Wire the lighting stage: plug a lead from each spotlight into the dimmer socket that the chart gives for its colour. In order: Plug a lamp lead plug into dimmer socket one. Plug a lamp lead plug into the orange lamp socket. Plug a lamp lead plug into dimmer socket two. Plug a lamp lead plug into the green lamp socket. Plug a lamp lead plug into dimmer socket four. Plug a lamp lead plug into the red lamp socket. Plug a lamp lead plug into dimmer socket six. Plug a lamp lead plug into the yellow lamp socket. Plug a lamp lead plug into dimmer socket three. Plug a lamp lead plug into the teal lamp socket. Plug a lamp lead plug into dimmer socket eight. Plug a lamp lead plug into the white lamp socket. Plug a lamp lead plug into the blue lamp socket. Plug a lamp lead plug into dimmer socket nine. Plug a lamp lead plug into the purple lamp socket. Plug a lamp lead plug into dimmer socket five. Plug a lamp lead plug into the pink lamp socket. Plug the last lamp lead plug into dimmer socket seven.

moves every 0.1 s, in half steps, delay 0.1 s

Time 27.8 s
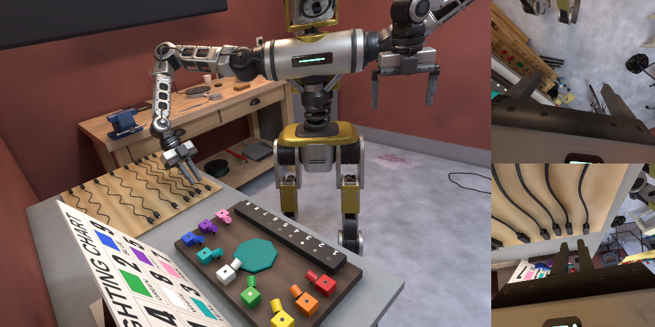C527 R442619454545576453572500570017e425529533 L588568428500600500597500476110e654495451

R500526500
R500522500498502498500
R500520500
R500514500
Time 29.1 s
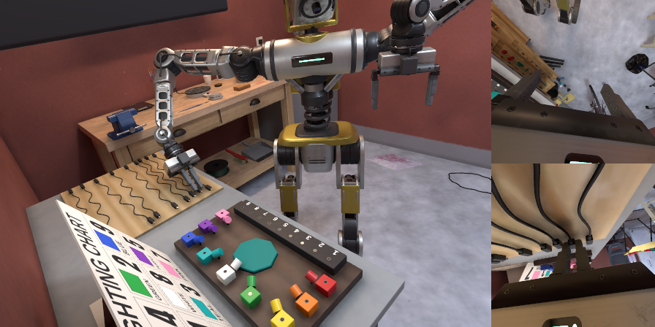C527 R442624453546570446576500565011e424533532 L588568428500600500597500476110e654495451

R524424476482478524500e516472527
R537418461473464536500e514474519
R548422446466454547500e504482504
R557444437464450551500e492494481
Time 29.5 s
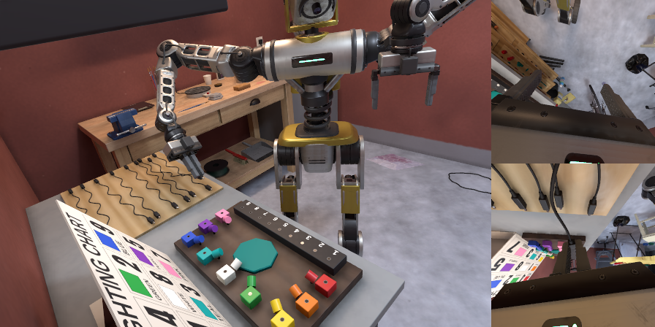C527 R448608447542572445557526578011e427527536 L588568428500600500597500476110e653495451

R563462433466450551500e483512459
R563482437470454547500e478524448
R559492439473460542500e476542446
R559500439475462542500
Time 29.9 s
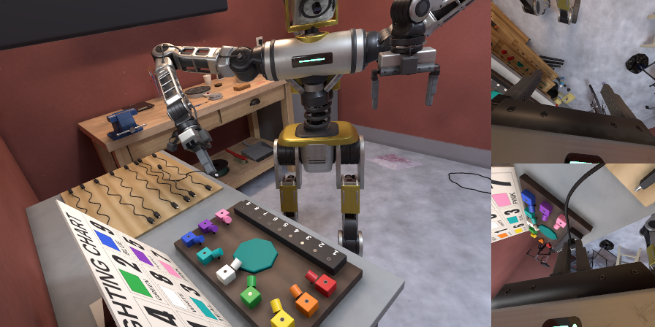C527 R464601431536573442507560579010e422532526 L588568428500600500597500476110e653495451

R565500431472456548500
R572500420468450557500
R575500414469446561500
R579498413471446563500e526610374
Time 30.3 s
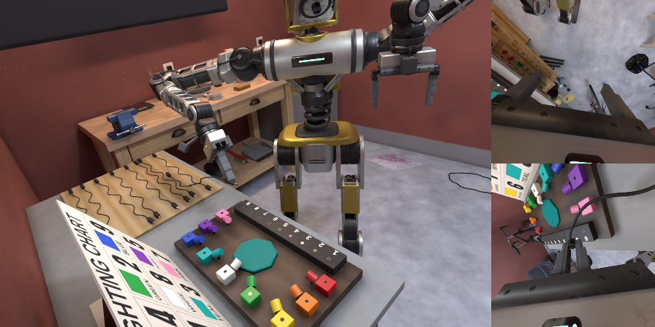C527 R477601417529573438461568562010e420550513 L588568428500600500597500476110e654495451

R581500415473446564500e539584366
R581500415473446564500e551560367
R583502415477446564500e560538371
R583500415479446564500
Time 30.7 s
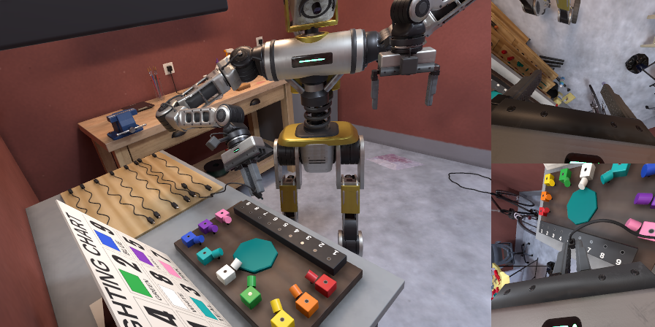C527 R497601395519572434410540518010e431571478 L588568428500600500597500476110e653495451

R582502417481450560500
R580504419484456551500
R568510426491470537500
R553516436496482520500
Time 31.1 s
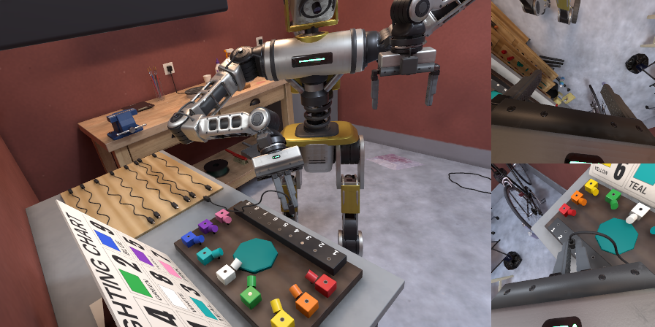C527 R513601378513571431401503485010e447571456 L588568428500600500597500476110e653495451

R531518455
R514516477
R503512492500500500500
hold
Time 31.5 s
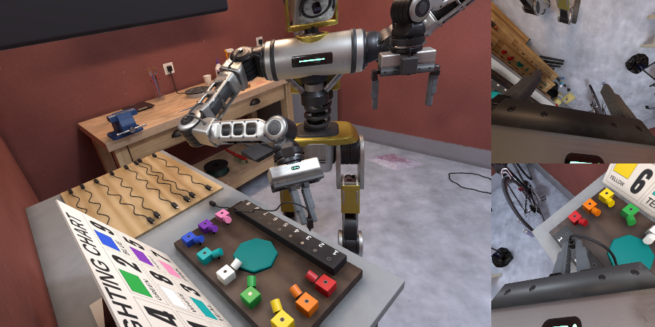C527 R518604371513571431402500482010e452571451 L588568428500600500597500476110e653495451

hold
hold
R507504487
R514506475500500498500
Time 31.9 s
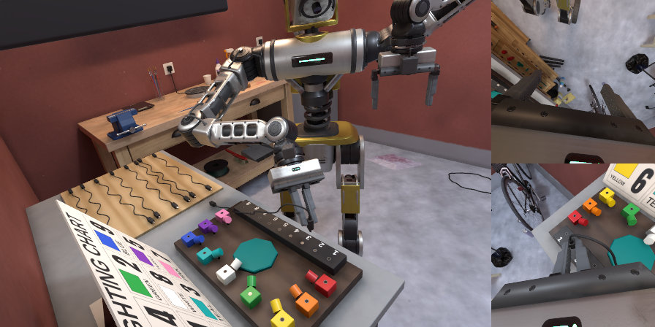C527 R518605371513571431402500482010e453572451 L588568428500600500597500476110e654495451

R521506464498502498500
R525508460
R523518464
R516528475
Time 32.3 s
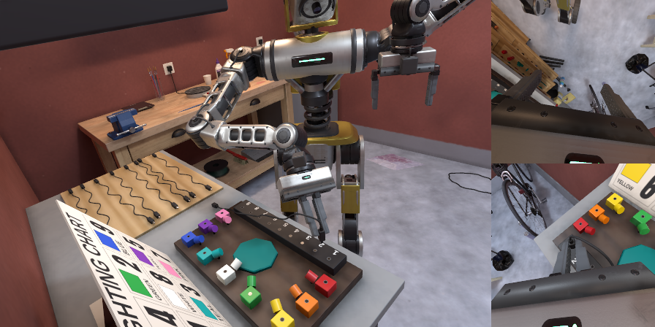C527 R523607363513571430402500482010e459572447 L588568428500600500597500476110e654495451

R509530487e512506497
R504524496
R502520498
R500520500
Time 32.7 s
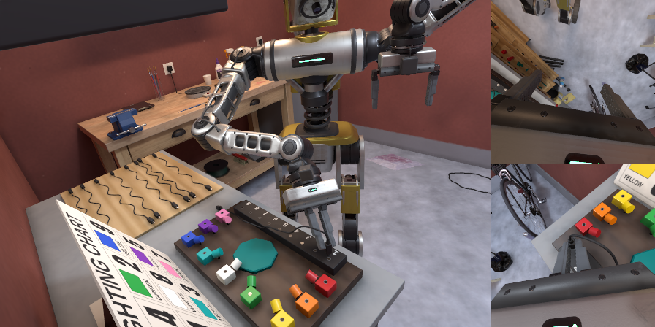C527 R524612360513570430402500482010e463573446 L588568428500600500597500476110e653495451

R500520500
R500524502
R500526502
R500528502
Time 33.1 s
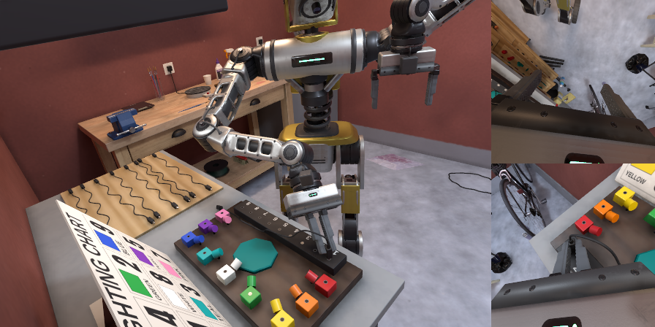C527 R524615360513569429402500482010e463575446 L588568428500600500597500476110e654495451

R498526502504500500500
hold
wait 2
R500508502
R500500502
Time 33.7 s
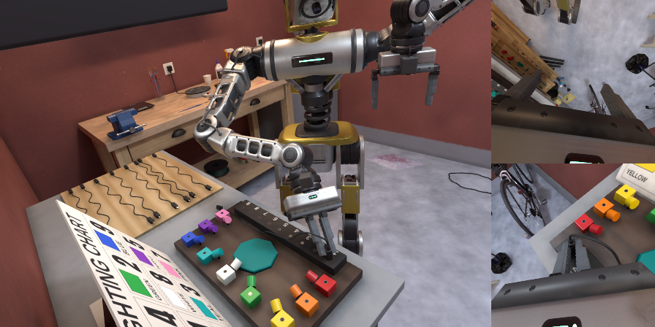C527 R524616360513569428402500482010e463576447 L588568428500600500597500476110e654495451

R500498502
hold
hold
R500498502502500500511
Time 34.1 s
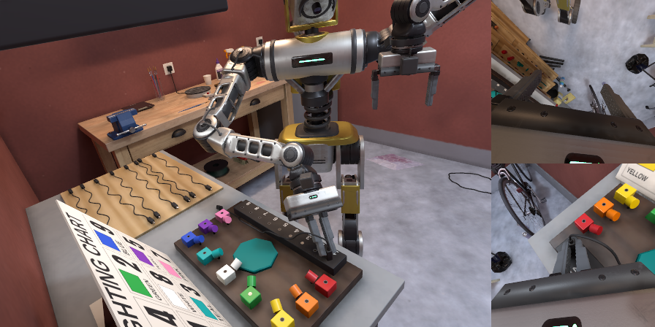C527 R524616360513570430402500482010e464576447 L588568427500600500597500476110e654495451

hold
R498498500500500500500
hold
R498496502
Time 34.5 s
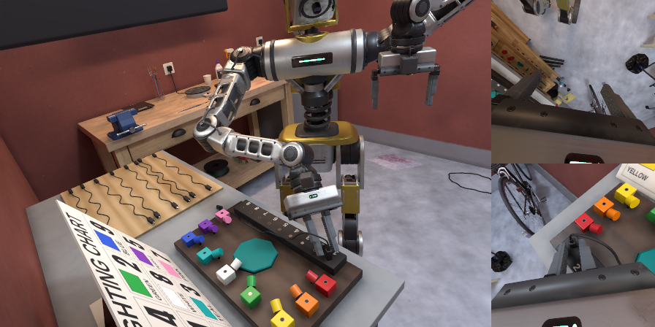C527 R524616360513570430402500482021e463575447 L588568428500600500597500476110e654495451

R498492506
R497476514
R496458524
R491438533506498504500
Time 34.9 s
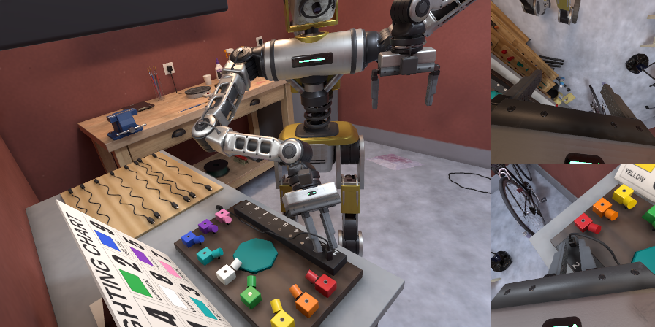C527 R524613362513570430402500482021e462575447 L588568428500600500597500476110e654495451

R481422538513494509500
R468418545519492514500
R452428552526490518500
R439448559530486520500e460440505
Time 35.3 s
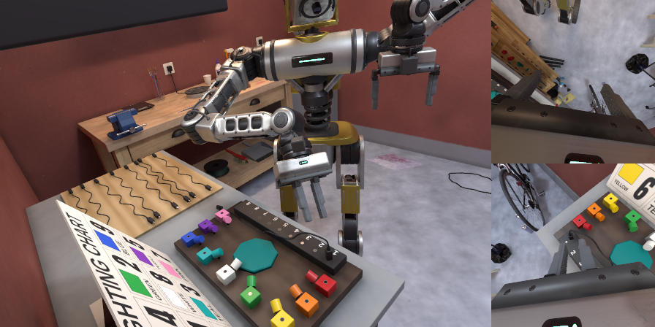C527 R520598370511576436402496479021e456566446 L588568428500600500597500476110e654495451

R427472568534484519500
R420494575534484519506
R416506577534484517500
R416510579534484517500
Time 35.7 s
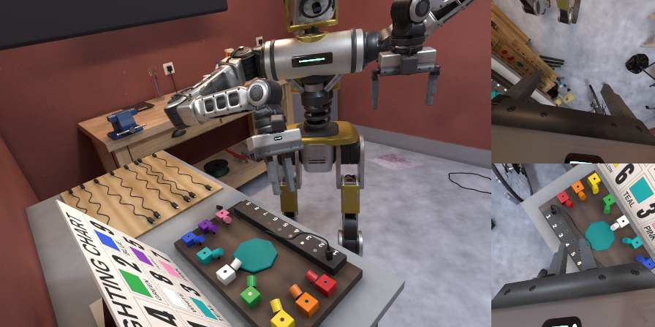C527 R505591384505590456406489467027e446556450 L588568428500600500597500476110e654495451

R414512579533484515500
R414512579535484515500
R414512579535484513500
R416518579535482513500
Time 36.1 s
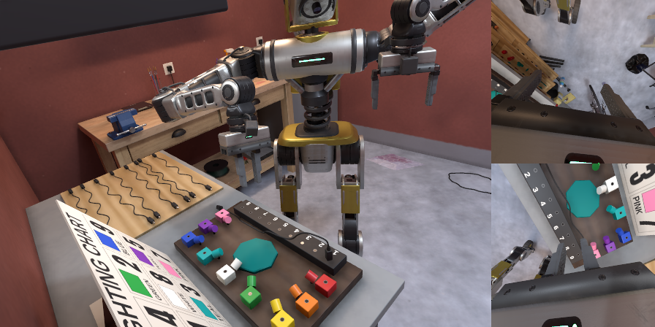C527 R487593402498598479413488453027e435553460 L588568428500600500597500476110e654495451

R418526577537482511500
R422536573535484509500
R429544566531486510500
R444542555525488506500
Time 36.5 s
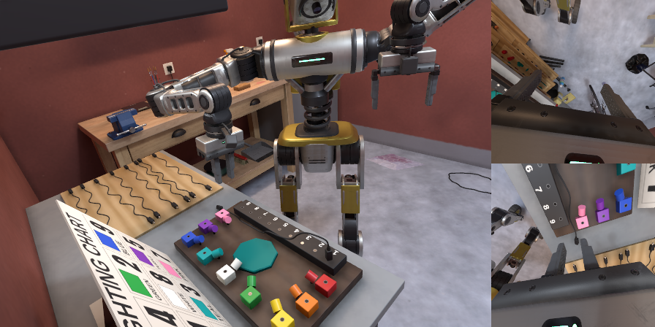C527 R467599420490599507421496439027e427553473 L588568428500600500597500476110e654495451

R461530537514494503500
R478518520506498502500
hold
R498502502
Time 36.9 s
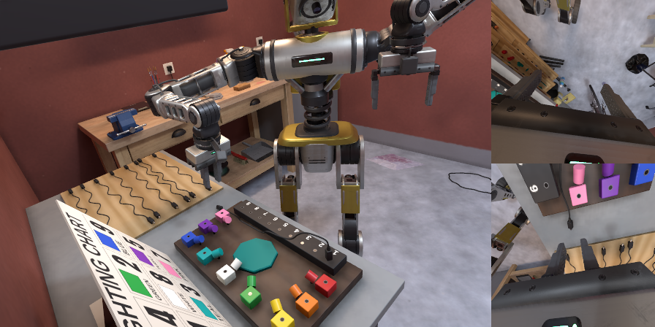C527 R460605427488598515424500435027e425553478 L588568428500600500597500476110e654495451

hold
hold
R502510500508506505500
R502522500519514513500e519498458
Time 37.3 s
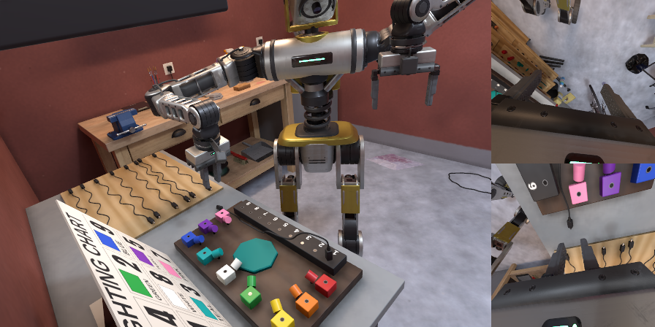C527 R460606427486597518423501437027e426554476 L588568428500600500597500476110e654495451

R504538502530522520500e531488435
R504544502536528525500e540488427
R502536502530522524500e539494439
R500524502519514516500e529490458
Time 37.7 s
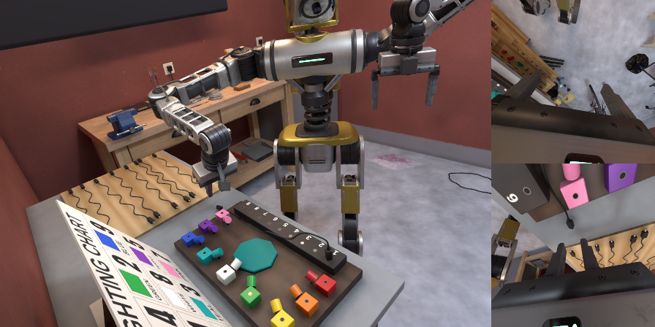C527 R461614428478588541413502450027e431552465 L588568428500600500597500476110e654495451

R500512502509508507500
hold
hold
R500510500492494495500e493490507
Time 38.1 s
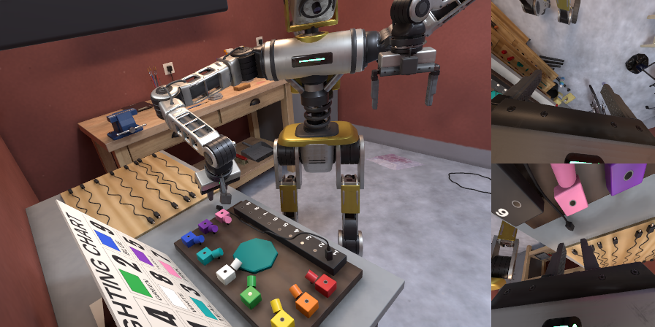C527 R461616428475584548411500454027e435551460 L588568428500600500597500476110e653495451

R500520500485490491500e484486519
R500530500483490489500e484496521
R500538500483490491500
R500536502490494495500
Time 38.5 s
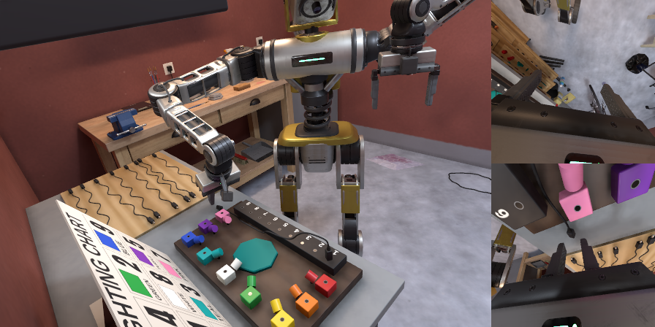C527 R460622428478591536415500448027e432550464 L588568428500600500597500476110e654495451

R500528500
R500518500
R500508500
R500502500
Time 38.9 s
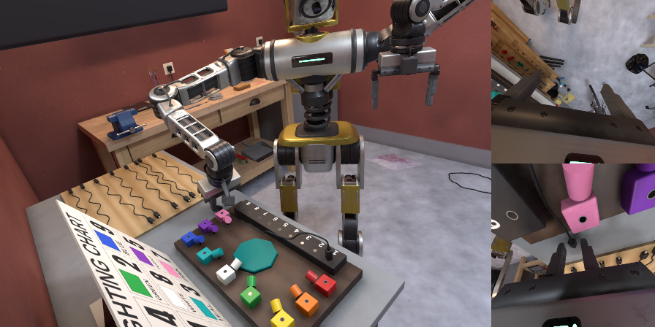C527 R461626428478592534415500447027e432552464 L588568428500600500597500476110e654495451

hold
R500500500500500500472
hold
hold
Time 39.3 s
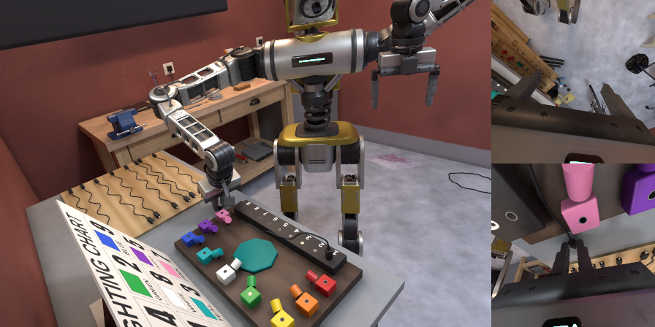C527 R460626428478592534415500447014e432552464 L588568428500600500597500476110e654495451

hold
hold
hold
R500500500500500500510
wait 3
